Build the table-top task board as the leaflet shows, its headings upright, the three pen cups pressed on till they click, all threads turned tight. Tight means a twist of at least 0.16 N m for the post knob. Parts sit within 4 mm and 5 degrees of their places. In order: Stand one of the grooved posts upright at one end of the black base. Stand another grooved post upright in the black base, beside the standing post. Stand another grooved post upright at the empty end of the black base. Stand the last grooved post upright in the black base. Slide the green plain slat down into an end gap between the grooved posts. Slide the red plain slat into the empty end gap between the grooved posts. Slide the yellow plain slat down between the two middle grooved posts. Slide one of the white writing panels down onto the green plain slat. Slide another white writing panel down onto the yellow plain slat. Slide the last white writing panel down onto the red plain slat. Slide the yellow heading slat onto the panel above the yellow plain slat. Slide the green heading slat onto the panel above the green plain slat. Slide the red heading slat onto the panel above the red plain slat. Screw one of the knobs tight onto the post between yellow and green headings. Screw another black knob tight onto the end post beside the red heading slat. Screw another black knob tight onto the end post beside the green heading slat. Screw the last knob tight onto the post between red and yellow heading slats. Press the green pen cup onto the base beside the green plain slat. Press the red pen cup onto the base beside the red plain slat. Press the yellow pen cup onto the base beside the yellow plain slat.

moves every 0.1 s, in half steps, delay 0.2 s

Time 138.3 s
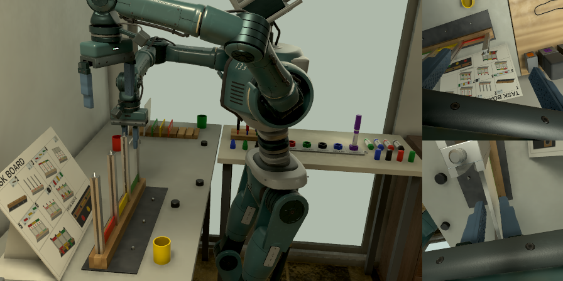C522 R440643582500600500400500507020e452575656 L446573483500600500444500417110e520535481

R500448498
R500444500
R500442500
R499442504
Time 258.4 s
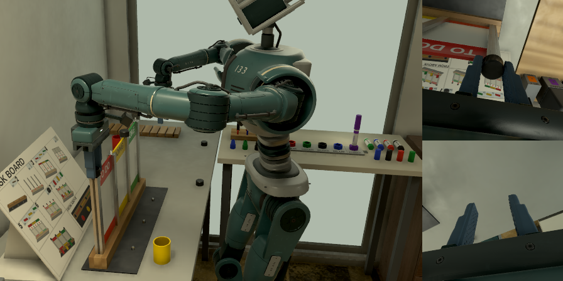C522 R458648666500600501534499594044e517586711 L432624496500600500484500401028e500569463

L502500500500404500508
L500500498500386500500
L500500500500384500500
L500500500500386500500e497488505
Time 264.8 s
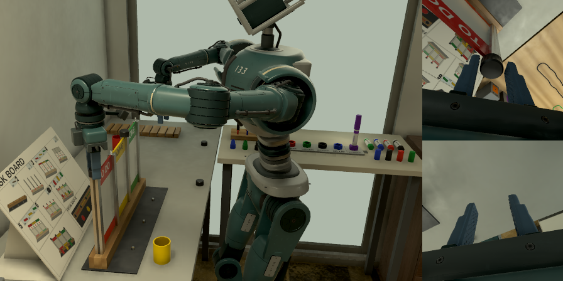C522 R458648666500600501534499594044e517586711 L432625495500600500555500417036e500567464

L500500500500384502500e502486502
L500500500500384500500
L500500502500384500500
L500500500500384500500
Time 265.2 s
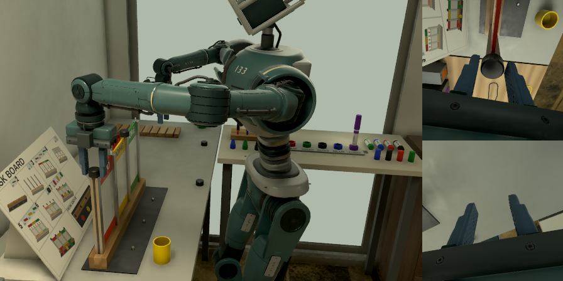C522 R458648666500600501534499594044e517586711 L432625495500600500599500490036e500565464

L500500498500384502500
L500500500500384502500e502488502
L500500500500384500500
L500498502500384500500
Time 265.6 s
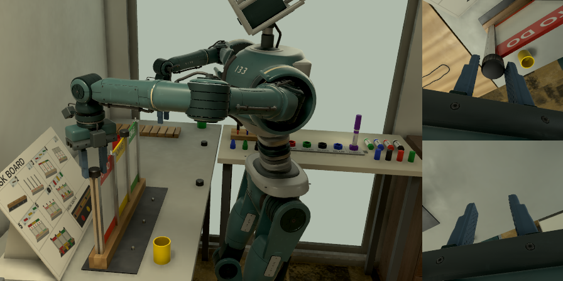C522 R458648666500600501534499594044e517586711 L432625496500600500571500571036e500564464

L500500500500384500500
L500500500500384500500e503486504
L500500500500384500500
L500500500500384500500
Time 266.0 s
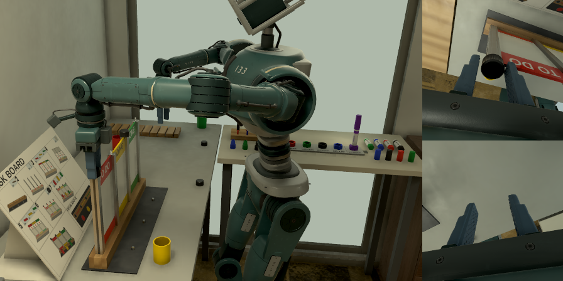C522 R458648666500600501534499594044e517586711 L432625496500600500490500600036e500562465

L500500500500384500500
L500500500500384500500e499484506
L500500500500384500500
L500500500500384500500
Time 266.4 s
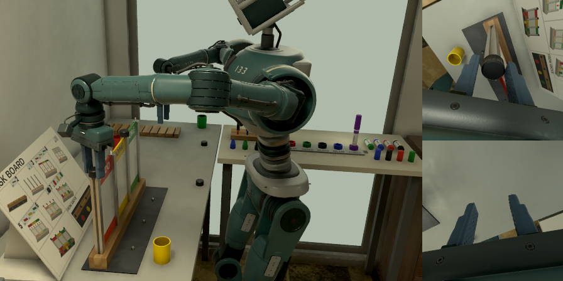C522 R458648666500600501534499594044e517586711 L432625495500600500417500555036e500559466

L500500500500384500500
L500498500498384500500
L500500500500400500489e499484508
L500500502500482500500
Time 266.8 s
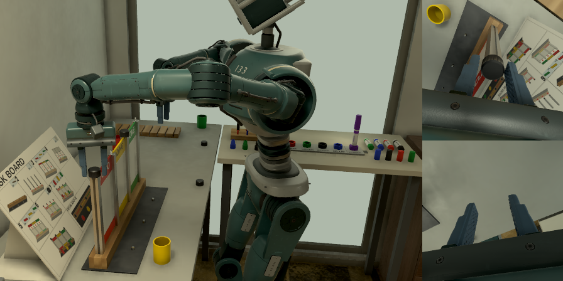C522 R458648666500600501534499594044e517586711 L432625496500600500404500470036e500556467

L500500500500570500500
L500500500500608500500
L500500500500616500500
L500500500500616500500
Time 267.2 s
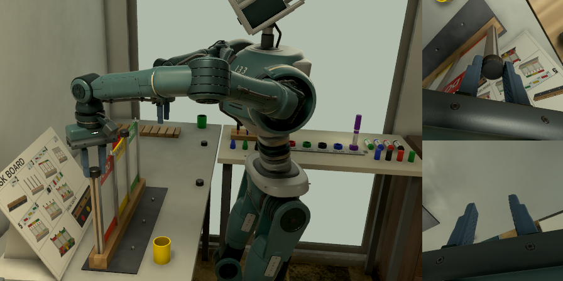C522 R458648666500600501534499594044e517586711 L432625496500600500410500456029e500555468

L500500500500618500500e499510496
L500500500500616498500
L500500500500616498500
L502500500500616500500
